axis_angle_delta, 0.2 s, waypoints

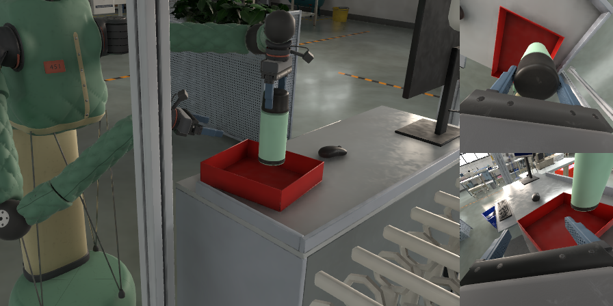R 647 224 177, 33 89 -31, 94 -35 -3, 110. L 838 294 295, 1 0 -100, 31 -95 0, 77. Camera 1732 -757 726, -65 64 -40, 69 72 3

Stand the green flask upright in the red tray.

right position: 0.5 1.1 -1.3; rotation: 0.58 -0.75 0.32 1.5
left position: -5.5 1.7 -0.1; rotation: 0.01 0.04 -1.00 6.6; gripper: 6.7
